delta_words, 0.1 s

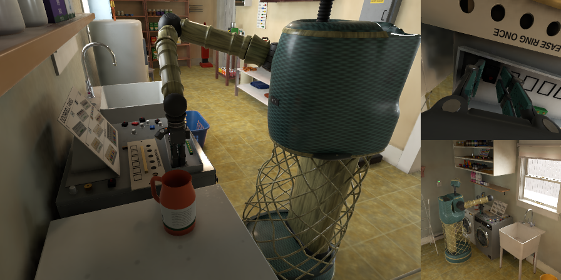R -126 542 846, 0 100 0, -26 -1 97, 35. Base. Camera 573, 0 47 88, 100 -1 0

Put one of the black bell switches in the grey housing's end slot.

R right 1 up 9 tipaway 0 B500500500
